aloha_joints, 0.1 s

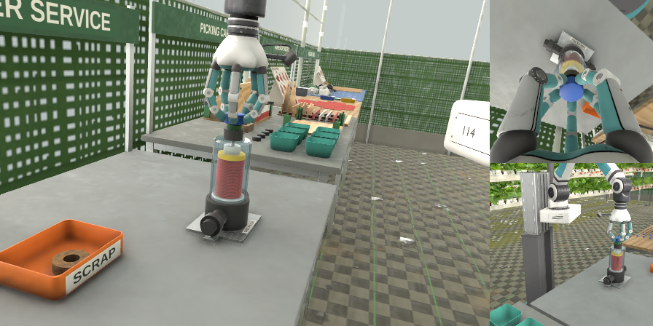R joints 38 25 106 0 48 -80, 470 -318 235, 0 0 -100, 74 67 0, 35, tips 0 -25 145, 23 -8 146, 15 21 146, -14 21 145, -24 -7 146. Torso joints 716. Base. Camera 545 454 353, -13 -96 -27, -99 11 9
[0.662, 0.445, 1.847, 0.002, 0.845, -1.399, 0.22, 0.000, -0.025, 0.145, 0.023, -0.008, 0.146, 0.015, 0.021, 0.146, -0.014, 0.021, 0.145, -0.024, -0.007, 0.146, 0.716, 0.000, 0.000, 0.000]

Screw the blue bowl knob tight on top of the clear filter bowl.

[0.663, 0.442, 1.844, 0.000, 0.852, -0.944, 0.12, 0.000, -0.006, 0.135, -0.003, 0.001, 0.129, -0.003, -0.003, 0.128, 0.001, -0.003, 0.129, 0.004, 0.001, 0.129, 0.716, 0.000, 0.000, 0.000]
